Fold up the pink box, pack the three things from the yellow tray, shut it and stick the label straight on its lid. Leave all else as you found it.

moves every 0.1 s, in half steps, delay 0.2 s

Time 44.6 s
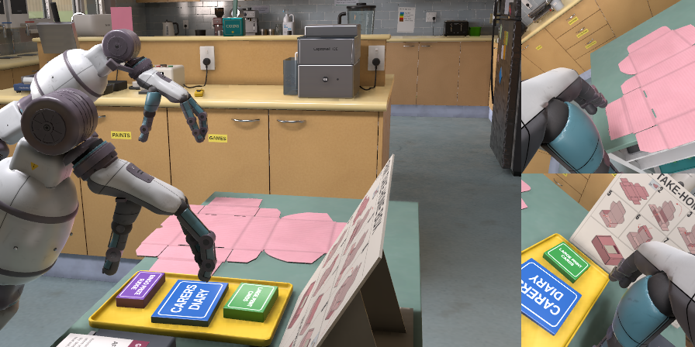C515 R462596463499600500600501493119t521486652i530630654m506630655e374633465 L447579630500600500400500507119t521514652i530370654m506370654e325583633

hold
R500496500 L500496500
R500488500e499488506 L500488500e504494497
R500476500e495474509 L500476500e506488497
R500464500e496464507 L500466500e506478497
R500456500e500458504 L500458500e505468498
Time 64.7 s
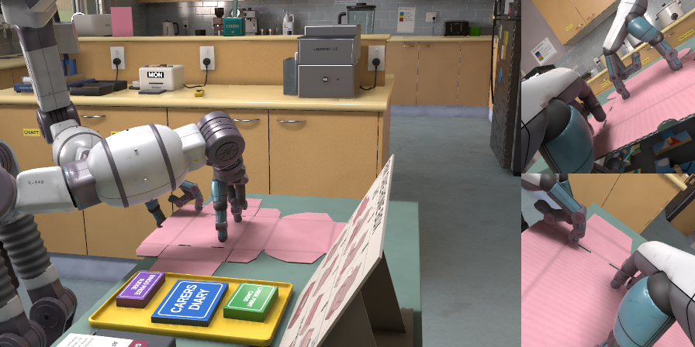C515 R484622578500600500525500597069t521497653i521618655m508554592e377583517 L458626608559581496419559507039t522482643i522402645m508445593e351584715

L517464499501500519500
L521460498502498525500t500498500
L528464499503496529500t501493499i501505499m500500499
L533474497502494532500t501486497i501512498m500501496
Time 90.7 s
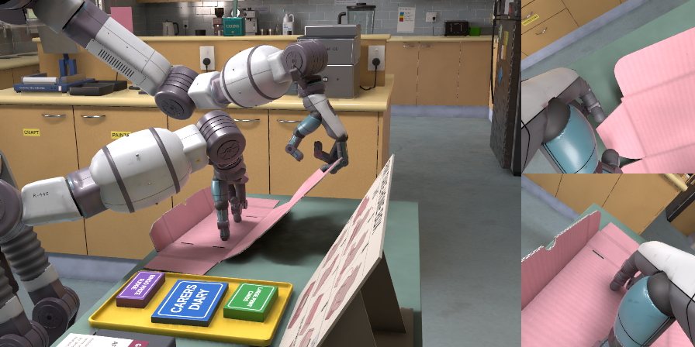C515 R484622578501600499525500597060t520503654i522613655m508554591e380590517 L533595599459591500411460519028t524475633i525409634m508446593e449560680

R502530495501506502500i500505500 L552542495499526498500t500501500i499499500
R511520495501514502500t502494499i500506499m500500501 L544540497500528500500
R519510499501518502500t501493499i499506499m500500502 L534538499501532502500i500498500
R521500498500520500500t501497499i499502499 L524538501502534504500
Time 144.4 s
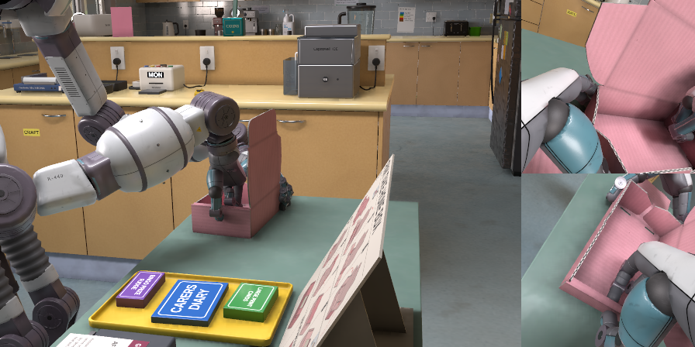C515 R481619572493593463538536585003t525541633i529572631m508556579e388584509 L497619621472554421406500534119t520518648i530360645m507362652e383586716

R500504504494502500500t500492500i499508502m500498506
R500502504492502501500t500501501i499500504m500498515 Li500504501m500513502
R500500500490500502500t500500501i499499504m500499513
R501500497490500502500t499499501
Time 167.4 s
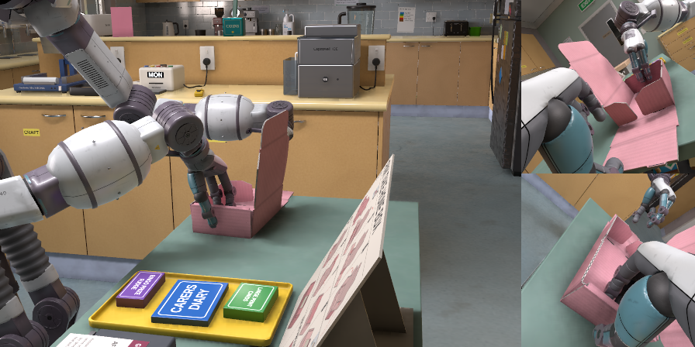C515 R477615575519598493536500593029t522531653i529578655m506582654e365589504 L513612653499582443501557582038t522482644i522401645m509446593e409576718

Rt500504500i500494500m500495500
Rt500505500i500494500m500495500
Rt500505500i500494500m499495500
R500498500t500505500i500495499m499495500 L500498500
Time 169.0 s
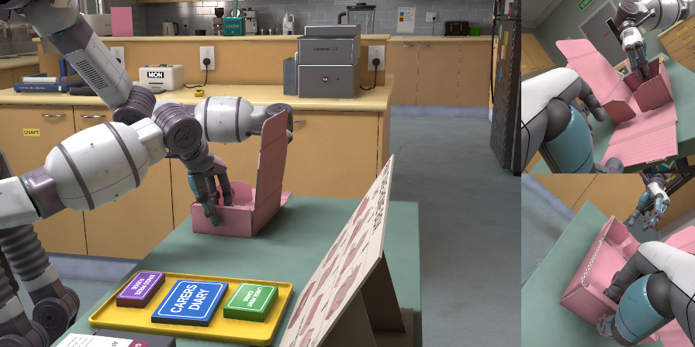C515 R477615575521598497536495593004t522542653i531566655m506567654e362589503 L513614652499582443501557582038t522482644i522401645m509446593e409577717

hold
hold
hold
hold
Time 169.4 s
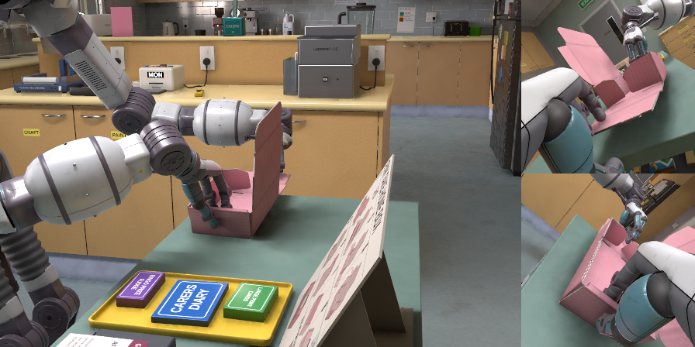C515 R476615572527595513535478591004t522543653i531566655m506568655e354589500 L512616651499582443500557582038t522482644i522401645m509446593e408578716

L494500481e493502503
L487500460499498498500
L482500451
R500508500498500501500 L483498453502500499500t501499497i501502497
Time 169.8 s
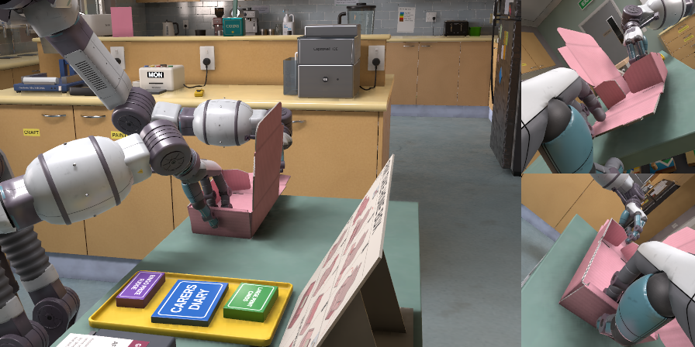C515 R476615572527595513535478591004t521543653i531566655m506568655e354588500 L512616651499582443500557582038t522482644i522401645m509446593e408578716

R502510506489500505500 L490484465508502499500t502495491i502505491
R505510513478500509500 L494474476517502499500t502495491
R507512517470500512500e549502519 L499470481526506500500t501498496i501504494
R507512517472500510500 L495472478532510499500t500503504i501505498
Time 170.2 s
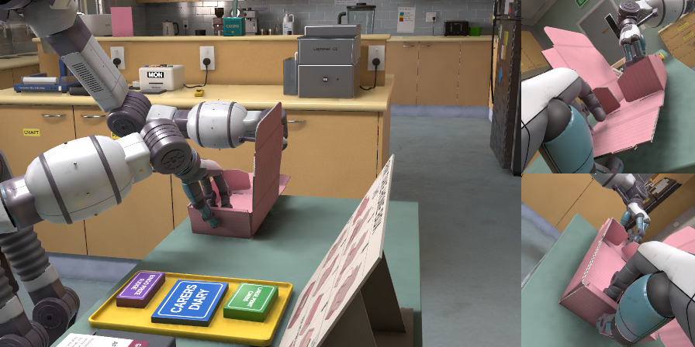C515 R476615573526596510535481592004t522543653i531566655m506568655e355589501 L508616640500584445501555584035t523480640i523404641m509446593e405580715

R505512511482500508500 L492466471533514497500t500499502i500502500
L486462462533518497500t501492499i501505499m500500497
L479456450532520498500t501485496i501508498m500501496
Rt503525491 L474456439529522497500t501484496i501511497
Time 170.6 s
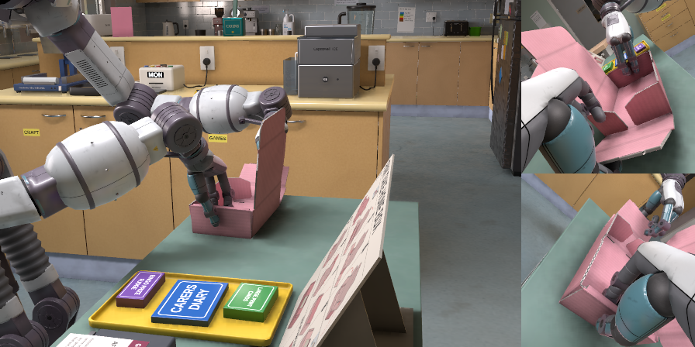C515 R477615575520598493536500593004t522541653i531565655m506566654e365588503 L507610636498594465507535593033t523481639i525410635m509446593e411574719

L471464430520520496500i501508498m500500496
L470472424510514498500t501491494i501507497m500500496
L468488418503508501500t500507498i498492502m500500503
L470500419t501509498m500500504
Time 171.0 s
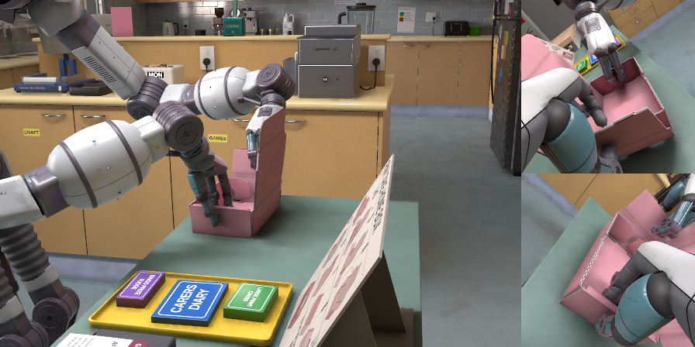C515 R477615575519598492536500593004t522541653i531564655m506566654e365588504 L502602627498599484521516596014t524467635i526419633m509446589e421570716

L474522426498502501500t501504499i498490503m500500505
L476542436496504502500t502498496m500500504
L480550448i500499500m500502503
L487546464t501492495
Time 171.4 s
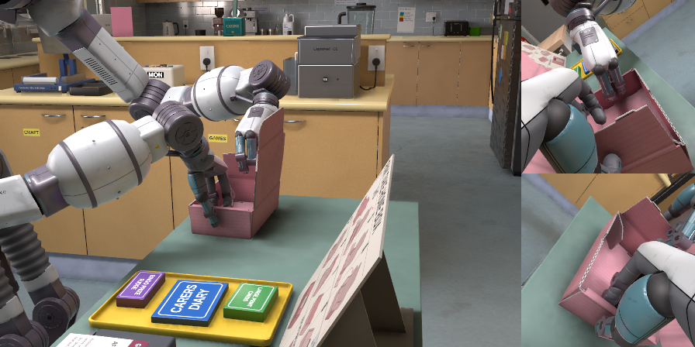C515 R477616574519598491536501593004t521538654i531562654m506564653e365588503 L496601611498599489526511596034t524482637i525412635m509444592e424572709

L505504507t500494497m500501499
L515462541t500494498m500500498
L525448565
L529456575t500498500
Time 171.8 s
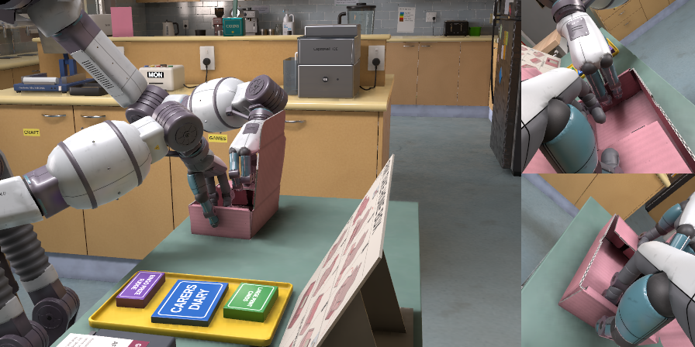C515 R477616574519598492536501593004t521539653i531562654m506564653e365589503 L493607604497599487528513595025t525474631i525411635m509446595e423575705

L534470586497500503500t499499501
L535480594493500503500t499500502
L535488600487500505500t499502503
L536494602482500508500
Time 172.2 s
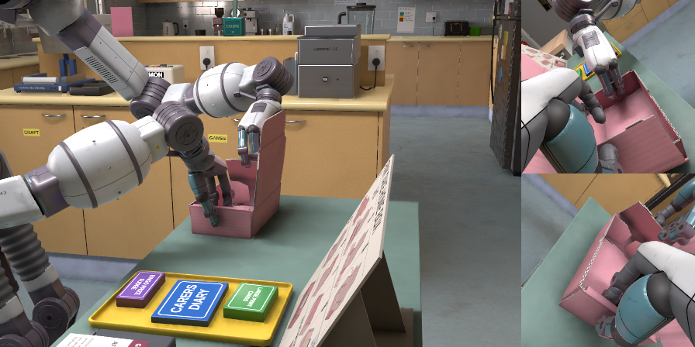C515 R477616575519598492536501593004t521539653i531563654m506565653e365588504 L499597619497599486527515595021t525470630i525411635m509445593e424569713

L535504600477500507500
L536518596477500507500t500503501i500499500
L533540584477502507500t500506502i499495502
L527558565477504507500
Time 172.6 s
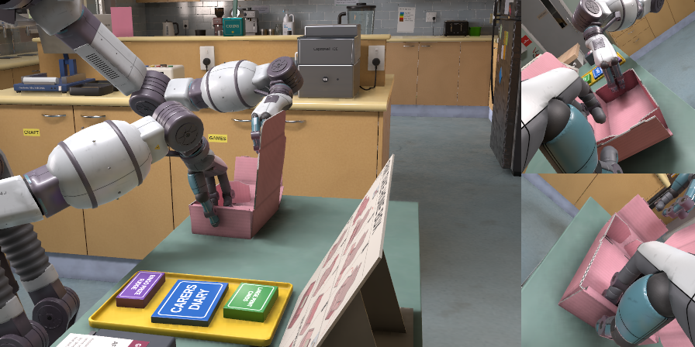C515 R477616575519598492536501593004t521539653i531563654m506565653e365588504 L506595640493596472526529592023t524471633i525411635m509446593e421566721

Rt502526492m500495497 L516570532479504507500
L506568504481506506500
L501546493489504505500
hold
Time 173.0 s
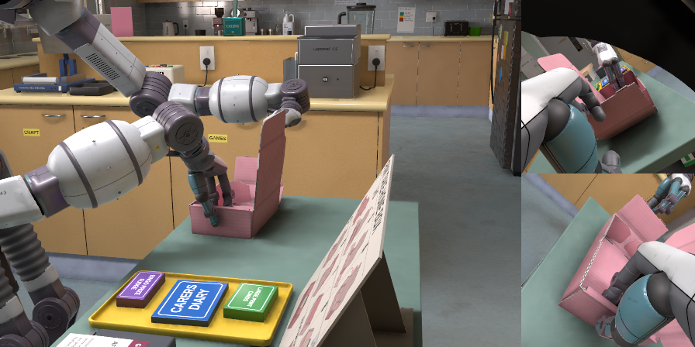C515 R477616575519598492536501593004t521539653i531563654m506565653e365588504 L511605654487589455526547585031t524477635i524407637m509446593e422567719

L502502499
hold
hold
hold
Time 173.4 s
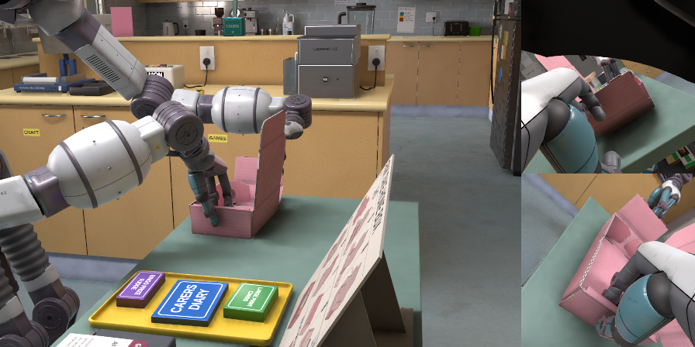C515 R477616575519598492536501593004t521540653i531563654m505565653e365588504 L511610652485586451527552581031t524477635i524406637m509446593e423569715

hold
L503504501
hold
hold
hold
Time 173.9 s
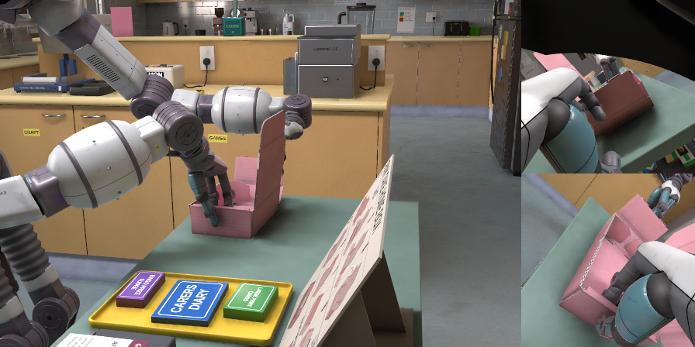C515 R477616575519598492536501593004t521540653i531563654m505565653e365588504 L511611653485586451527551582031t524477635i524406637m509446593e423569715

L484502476506500500500
L469502452512498497500
L466502440510498498500
L473500440502498499500
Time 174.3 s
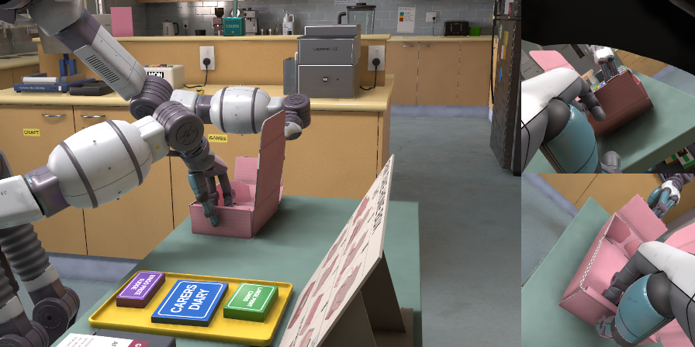C515 R477616575519598492536501593004t521540653i531563654m505565653e365588504 L509611649485588454527548583031t524477635i524406637m509446593e422569716

Ri498485493 L476500438496500502500
L478500438491500504500
L480498437486500504500
L482500440486500504500t500498498i500502498
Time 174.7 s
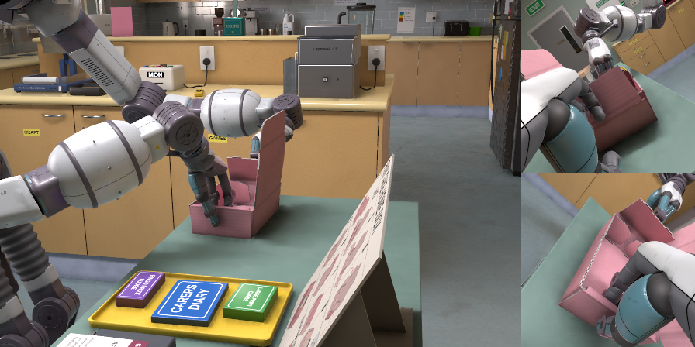C515 R477616575519598492536501593004t521540653i530563654m505565653e365588504 L503611636486588455526547584031t524477635i524407637m509446593e417573714

L485502454489500505500t500497499i500503499m500500499
L489504468493500503500t501493498i501505499m500501496
L490508472494500502500t501489497i501508498
L491512473t501488497i501508497m500500496e495506493
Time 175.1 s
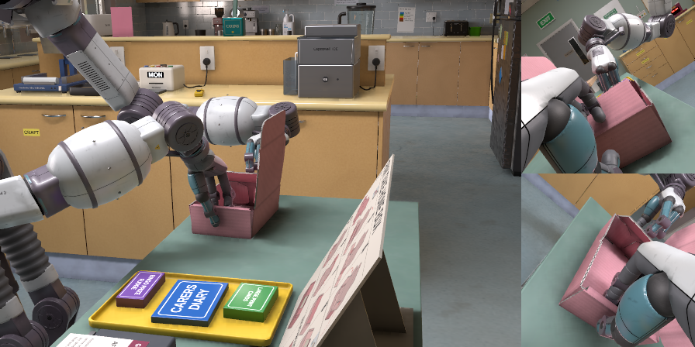C515 R477616575519598492536501593004t520540653i529563654m505565653e365588504 L499610626484584448525554580028t524476634i525410635m509445593e415578708

L493514477507500497500t500488497i501509497m500500496
L494514481520500492500i500505500m500500496
L496512484528500490500t500496500i500502501m500500496
L496514486533500491500t500499501i500499502m500500496
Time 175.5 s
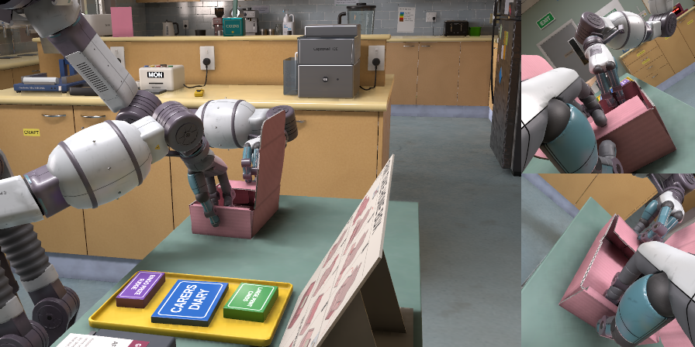C515 R477616575519598492536501593004t520540653i529563654m505565653e365588504 L497612621483584448525555580012t525464631i526420631m509446588e414579707

L496516486535500490500t500502502i499495503m500499497
L496518486536500487500i499496503m500499499
L497520488536500487500t500501500i500500501m500500501
L499516492534500488500t500498498i501504498m500501502
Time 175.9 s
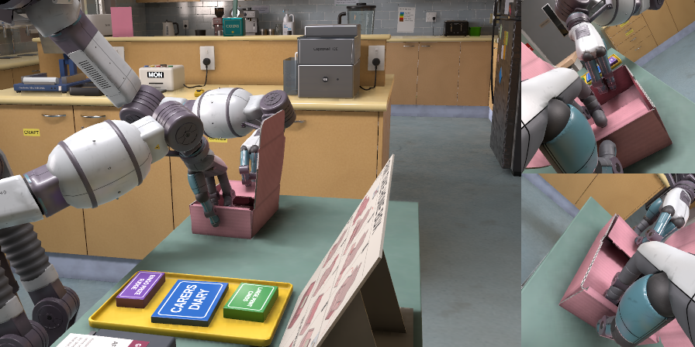C515 R477616575519598492536501593004t520540653i529563654m505565653e365588504 L497613620491595471528530591013t525465632i526419632m509445583e417576710

L498514494534500488500t499498500i499499502m500500509
L497512497536500487500t499496500i499500502m500500506
L495512498535500485500t500493499i500502502m500499500
L497512499534500483500t500495499i500503500m500500496
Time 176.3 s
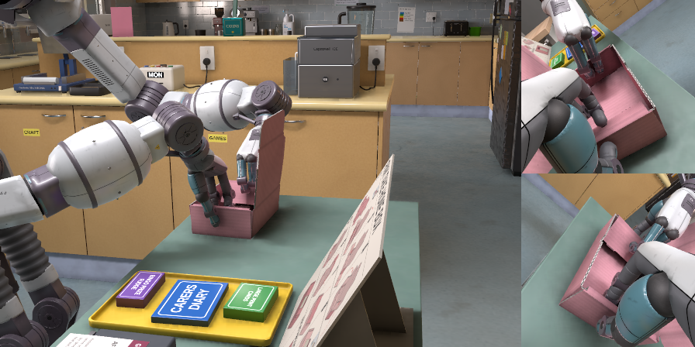C515 R477616575519598492536501593004t520540653i529563654m505565653e365588504 L497615620500600497529503596014t525466632i526419632m509446588e421572712

L496512500534500483500t501499499i500501499m500500498
L496512500532498484500t501500500m500501502
L494512500532498482500t501501500
L494512500532498482500t501501500i500499500
